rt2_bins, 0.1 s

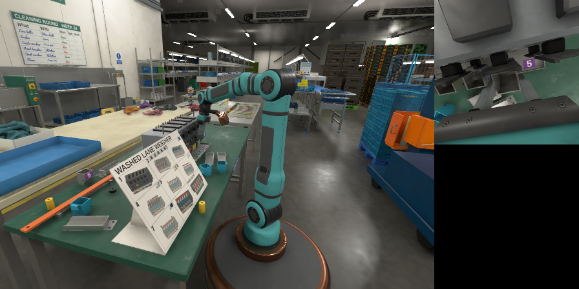R 582 222 138, 6 11 -99, 88 -48 0, 49. Base. Camera -708 437 531, 91 -23 -34, -24 -97 2

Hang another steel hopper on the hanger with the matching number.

0 129 130 126 128 128 128 164 128 128 128
